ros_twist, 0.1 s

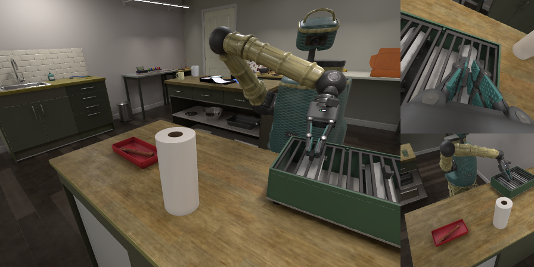R 645 187 155, 69 6 -72, 9 -100 0, 12. Camera 1271 288 453, -69 -60 -39, -64 76 -4

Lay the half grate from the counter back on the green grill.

twist: {linear: {x: 0.004, y: 0.000, z: 0.000}, angular: {x: 0.01, y: -0.03, z: 0.00}}
gripper: {position: 0.024}
